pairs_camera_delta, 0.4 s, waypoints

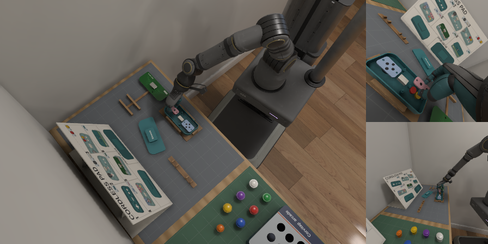R -40 -57 1337, -3 38 93, -75 60 -27, 7, tips 13 26 104, 13 54 105, 5 38 53. Base. Camera 1275, 3 -38 -93

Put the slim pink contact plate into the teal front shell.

position x=-1 y=+3 z=+18 rotation rx=+0.2 ry=+0.1 rz=+0.0 grip=-7 thumb thumb_x=+1 thumb_y=+12 thumb_z=-4 index index_x=+2 index_y=-11 index_z=-4 middle middle_x=+0 middle_y=+0 middle_z=+0 | base forward=+0 left=+0 turn_left=+0.0
